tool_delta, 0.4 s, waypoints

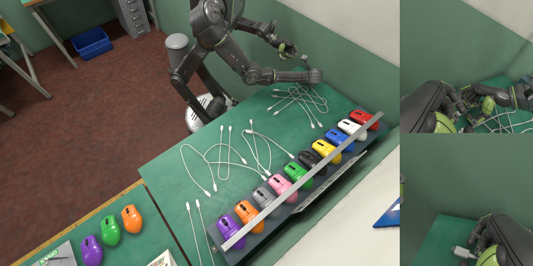R 531 854 814, -25 86 44, 88 1 48, 12, tips 17 28 106, 18 67 108, 7 43 74, -10 40 66, -21 40 59. L 447 759 854, 15 47 -87, -99 0 -17, 10, tips 17 -29 106, 17 -65 108, 6 -43 74, -10 -40 66, -21 -39 59. Base. Camera 855, -5 87 48, 100 5 0

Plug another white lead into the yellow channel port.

R497500505500500500499t500502500i500497500m500500500r500500500l500500500 L500500500500500500501t500501500i500500500m500500500r500500500l501500499 B500500500
